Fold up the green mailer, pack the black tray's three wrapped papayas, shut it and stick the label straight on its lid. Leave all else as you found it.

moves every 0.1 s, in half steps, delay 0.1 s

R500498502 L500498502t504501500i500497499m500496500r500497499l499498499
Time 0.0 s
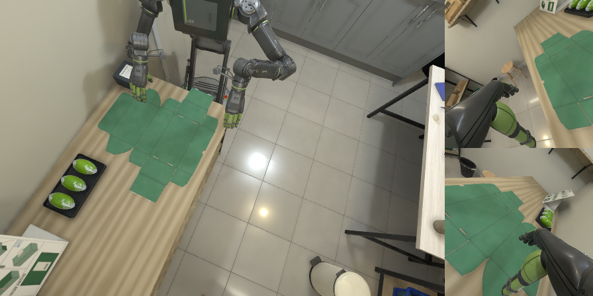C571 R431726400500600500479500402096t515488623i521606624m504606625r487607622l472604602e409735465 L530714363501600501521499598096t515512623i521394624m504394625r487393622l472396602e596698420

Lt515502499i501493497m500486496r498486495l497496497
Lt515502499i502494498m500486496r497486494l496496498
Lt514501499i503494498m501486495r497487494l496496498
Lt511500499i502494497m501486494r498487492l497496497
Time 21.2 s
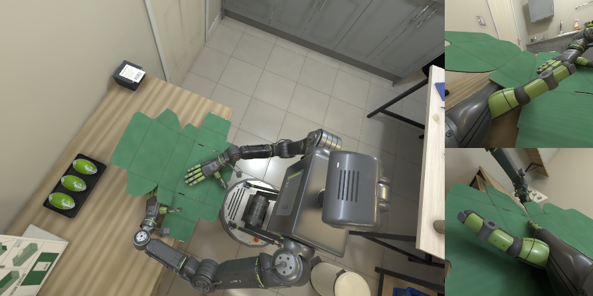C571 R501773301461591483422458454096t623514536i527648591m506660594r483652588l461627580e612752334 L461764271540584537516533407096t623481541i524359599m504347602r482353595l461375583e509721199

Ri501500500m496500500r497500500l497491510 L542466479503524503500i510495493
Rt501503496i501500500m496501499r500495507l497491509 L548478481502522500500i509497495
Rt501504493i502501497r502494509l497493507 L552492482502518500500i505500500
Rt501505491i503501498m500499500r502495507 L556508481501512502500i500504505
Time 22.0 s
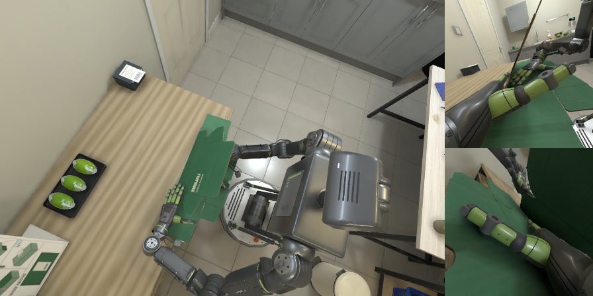C571 R502774301465592483420462454096t624517532i530648591m504658596r482648594l460623585e609752334 L481763262546584530496536407096t623481541i526352592m504347602r482353595l461375583e515723186

Ri498499502m504504494r504490511 Li499510511
Rt498495510m498500500r503490511 Li503510511m503501500
Rt497492516i497499501m495496506l500493507 L493498502i505510511m504500499
Rt497492515i497500500r501489511l500494506 L473480510i508511511m501500500
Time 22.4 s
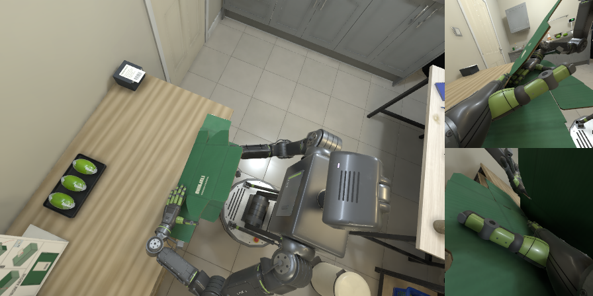C571 R501773301465592483420461454096t623513539i528647592m508660594r483647595l461622586e609752334 L482763262546583531497537407096t623481541i525354593m505347602r482353595l461375583e517724184

Rt499496506i496499501 L453470515i508510510
Rt501501495i498497504m497501498r501489511l499496505 L444474519i504508507m498500501
Rt501503493i501496505m496504495r501490510l499497504 L443486521500494500500i498500501
L449498525500484500500i491497498
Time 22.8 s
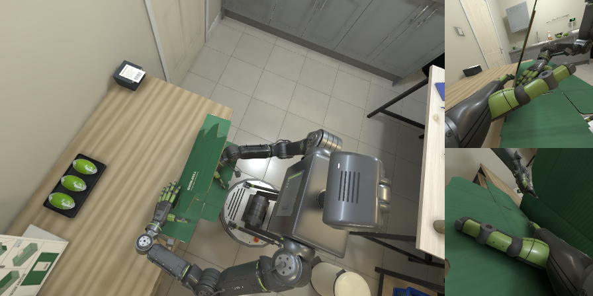C571 R502773301466592483420462454096t623511542i525646593m505657598r482646596l460622586e609752334 L472758265546584530497536407096t623481541i533364603m505346602r482353595l461375583e511721191

R508514502t501507487i503495505m500502498r500498503l500503496 L456508504500468502500i491493493
R512494503t501507486i504494506m502499502r500496505 L464518460500446502500i493493493e541514424
R514472503502502490500t501506487i505492508m502497504r500494507 L464526417494450509500i498493491e546504404
R512452503501502494500t500500499i504491509m501496504r500492509l499503496 L457528397479484528500i502497497
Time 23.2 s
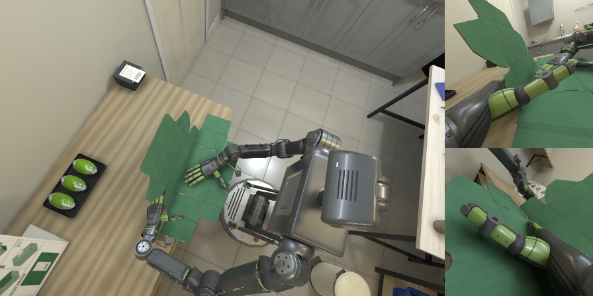C571 R503772302468593483419464454096t624519527i528644596m504658596r483646597l460624584e609752334 L462762262535584541523535409096t623481541i523356596m504346602r482353595l461375583e512721189

R505448514504492493500t500497506i501495506m500499501r500496504 L459524416474510533500i504501501
R495454536507472487500i497502499m500503497r500502498l499501499 L475510459483512519500i503503503
R487462552512456482500t500498504i496505495r500504495l500499501 L494502490i502502503
R484462556515450481500i497505495m500502498r500504495l500498502
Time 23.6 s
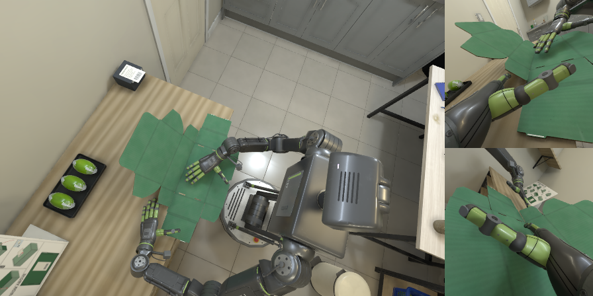C571 R503761308480597484426474438096t624516531i528640600m504656599r482642600l460625582e598746346 L454766247521593529516526405096t623481541i526356596m504346602r482353595l461375583e513718182

R483460552516450483500m500497503l500498503
R482460547518452486500 Li500500499
R480460547519452488500i500500499m500501498 Li500499498
R479462544519452488500l501500500 L504498501i500498497
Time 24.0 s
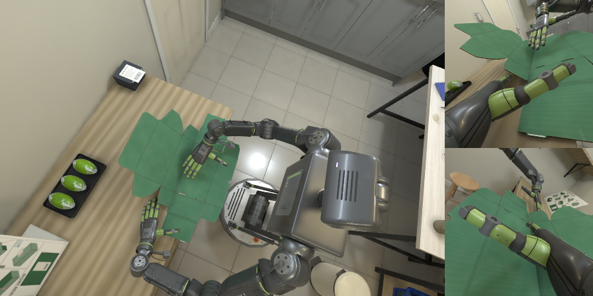C571 R499753319495600493451492413096t624516532i527643597m504651605r482644597l460624585e580732357 L455766247521593529516526405096t623481541i527357598m504346602r482353595l461375583e513718181

R483468535516462492500m500505494l500501498 Li500496495
R491482518509480496500i500501500m500505494
Rm500503496l499503496
Rm500501499 Li501500500
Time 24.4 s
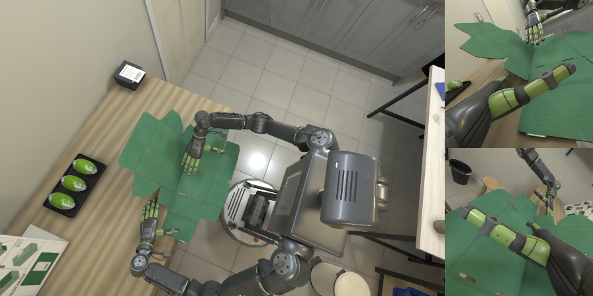C571 R496750324500600500468500405096t624516532i527644596m504656599r482644597l460623586e571725358 L455766247521593529516526405096t623481541i527354594m504346602r482353595l461375583e513718181

Li500501501
Ri500501498l500499500 Lt500498501
Ri500501498l500499501 Lt497482509i500501501
Ri500500499m500499501l501498503 Lt481451522i500501501
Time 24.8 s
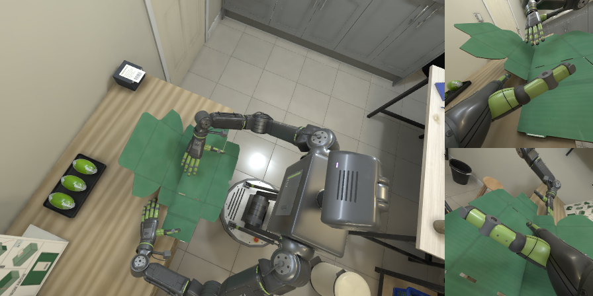C571 R497750324500600500468500405096t624516532i527644596m504656599r482644597l460624583e571725358 L455766247521593529516526405096t623476543i527355595m504346602r482353595l461375583e513718181

Ri500499501 Lt455431529i500502502l500501500
Rm500499501 Lt438436524r500502502
Rm500498502l500500499 Ll499500499
Ll499499499
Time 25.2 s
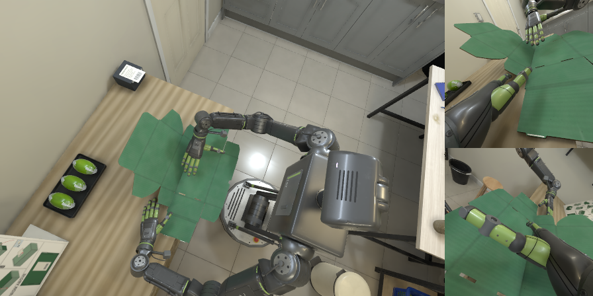C571 R497750323500600500468500405096t624516532i527643597m504654601r482644597l460623585e571725358 L455766247521593529516526405035t568402575i527357597m504346602r483356600l461378587e513718181

Rl499502497 Lt488494500l499498498
Rl499503496 Lr500500499
Ll499498498
Lt501500500r500500499e505516514
